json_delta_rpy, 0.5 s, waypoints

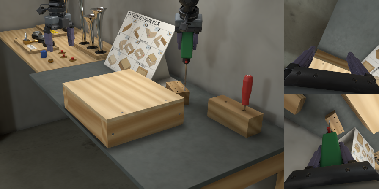R 624 -179 237, 23 24 -94, -72 70 0, 46. L 291 194 212, 0 0 -100, 98 18 0, 94. Base. Camera -329 -1126 612, 57 72 -40, 79 -62 0

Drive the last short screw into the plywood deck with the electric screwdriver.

{"right": {"position": {"x": 0.0, "y": -0.4, "z": 33.8}, "grip": 0.39}, "left": {"position": {"x": 0.3, "y": -0.2, "z": -0.1}}, "base": {"forward": 0.0, "left": 0.1, "turn_left": 0.0}}
